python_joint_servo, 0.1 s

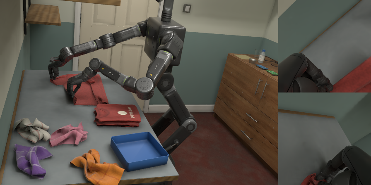R joints 67 -1 -69 30 23 -73 86, 665 -134 15, 0 1 -100, 67 -74 0, 0, tips 14 39 123, 21 51 126, 5 51 125, -13 47 122, -27 49 109. L joints 38 37 -45 100 23 -71 44, 545 209 63, 9 0 -100, -100 -1 -9, 0, tips 12 -47 122, 21 -47 125, 2 -51 127, -13 -47 121, -28 -49 110. Torso joints 342. Base. Camera 608 1755 784, -26 -88 -40, -97 22 13
right.servo_j([1.166, -0.019, -1.206, 0.518, 0.394, -1.278, 1.505])
right.gripper.move(0.000)
right.move_thumb(0.014, 0.039, 0.123)
right.move_index(0.021, 0.051, 0.126)
right.move_middle(0.005, 0.051, 0.125)
right.move_ring(-0.013, 0.047, 0.122)
right.move_little(-0.027, 0.049, 0.109)
left.servo_j([0.671, 0.648, -0.779, 1.743, 0.403, -1.235, 0.774])
left.gripper.move(0.000)
left.move_thumb(0.012, -0.047, 0.122)
left.move_index(0.021, -0.047, 0.125)
left.move_middle(0.002, -0.051, 0.127)
left.move_ring(-0.013, -0.047, 0.121)
left.move_little(-0.028, -0.049, 0.110)
torso.move(0.342)
base.move(0.000, 0.000, 0.000)

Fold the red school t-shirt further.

right.servo_j([1.157, 0.028, -1.205, 0.613, 0.396, -1.311, 1.495])
right.move_thumb(0.020, 0.075, 0.103)
right.move_index(0.019, 0.027, 0.113)
right.move_middle(0.005, 0.040, 0.119)
right.move_ring(-0.013, 0.048, 0.122)
left.servo_j([0.672, 0.647, -0.780, 1.743, 0.402, -1.236, 0.774])
left.move_thumb(0.020, -0.081, 0.102)
left.move_index(0.018, -0.028, 0.114)
left.move_middle(0.005, -0.035, 0.119)
left.move_ring(-0.013, -0.047, 0.122)
